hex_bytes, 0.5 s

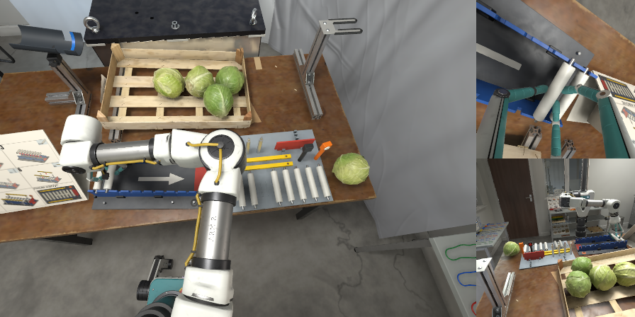R -447 790 298, -24 97 0, -97 -24 -1, 27, tips 0 -23 199, 15 10 199, -15 10 199. Base. Camera 868, 3 91 41, 100 -3 0

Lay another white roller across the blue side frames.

8037E8850800800800EFA8007E580780280E8047FD8137FF800800800
